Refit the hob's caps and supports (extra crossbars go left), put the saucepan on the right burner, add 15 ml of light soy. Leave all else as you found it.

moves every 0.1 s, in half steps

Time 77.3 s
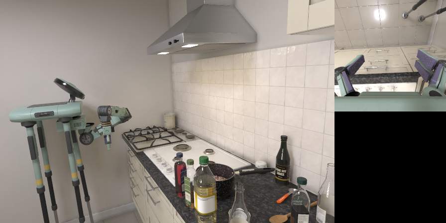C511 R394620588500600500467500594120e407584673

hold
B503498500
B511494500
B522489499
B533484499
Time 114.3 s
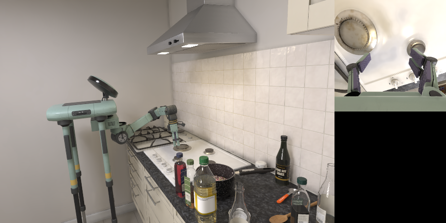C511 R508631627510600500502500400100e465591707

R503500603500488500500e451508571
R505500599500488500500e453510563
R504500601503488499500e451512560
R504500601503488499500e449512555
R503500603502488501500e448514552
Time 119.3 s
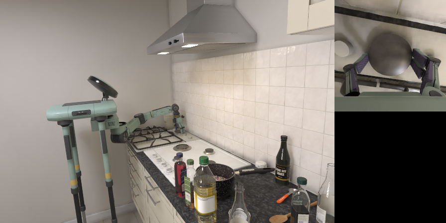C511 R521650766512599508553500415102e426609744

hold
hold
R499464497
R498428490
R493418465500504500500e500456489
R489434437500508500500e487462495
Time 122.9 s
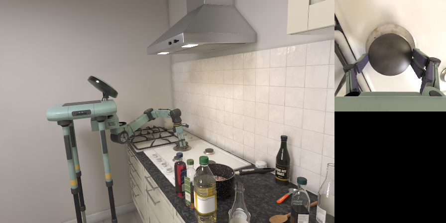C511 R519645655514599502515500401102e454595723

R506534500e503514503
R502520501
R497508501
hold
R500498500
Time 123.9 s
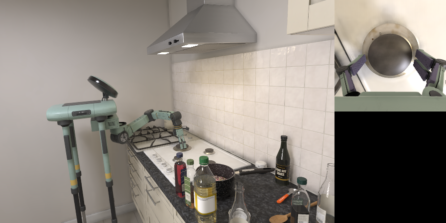C511 R519649655515599502515500401117e454598724

hold
hold
R500494500
R500464500
R499432502500500500496e493466491
R494412508498498499500e485458494
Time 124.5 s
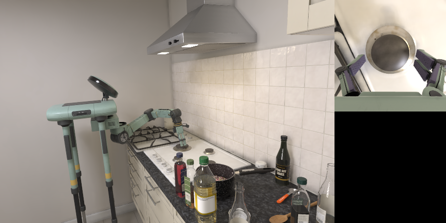C511 R519641655515599502515500401115e453594723

R487406521496496500500e478464502
R474410541493492501500e459472520
R460418559491486501500e442480537
R449428572489482500500e429488546
R443442576488480502500e424496549
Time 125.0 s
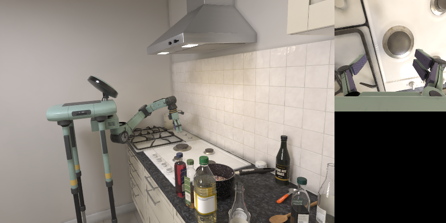C511 R511618667516599496525492403112e440587730

R437456580488480502500e417504550
R428464585488478504500e410512550
R424476585488476504500e407518546
R422488585488474504500e403524542
R420502584489472506500e400530537
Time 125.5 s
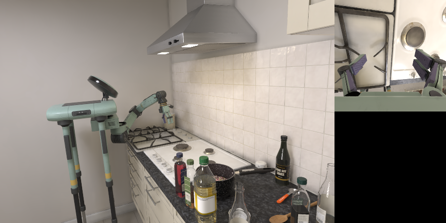C511 R491609690517598488545481413112e415591743

R422514580489472506500e397530529
R422530578489468506500e378516517
R425544573491466507500e380520509
R436556560491466507500e403534505
R450560547491468507500e425542504
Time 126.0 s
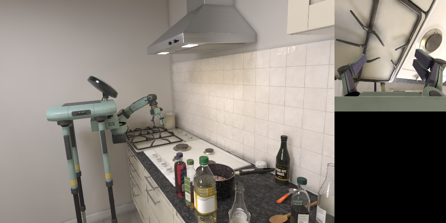C511 R471618710517597483570476432112e384600747

R465554533493474506500e444534501
R476540521496482505500
R487522510498490504500
hold
hold
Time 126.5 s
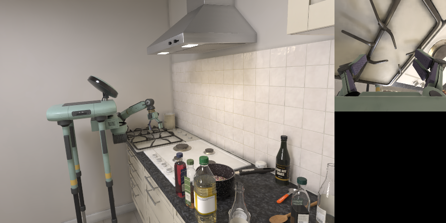C511 R465627715516597482580476445112e375606747

hold
R500530500
R497560501e488534504
R497564501500502500500e486534503
R497552501e488528502
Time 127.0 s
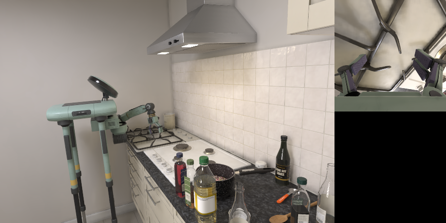C511 R465639715516597481579476444112e373611748

R498544499
R500540500
R502534501
R501524503
R501520503
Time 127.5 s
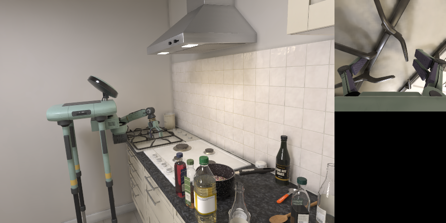C511 R465648715516597481579476444112e372617748

R503518503
hold
R500502500
R500500500500500500460
R500500500500500500460e498496499
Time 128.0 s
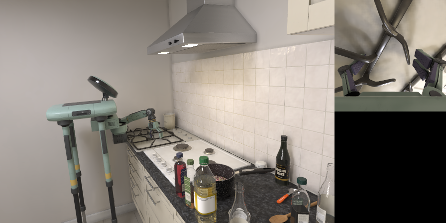C511 R465650716516597482579476444110e372619749

R500500500500500500460e496492498
R500500500500500500460
R500500500500500500460
R503502499498500499460
R503502499498500499490
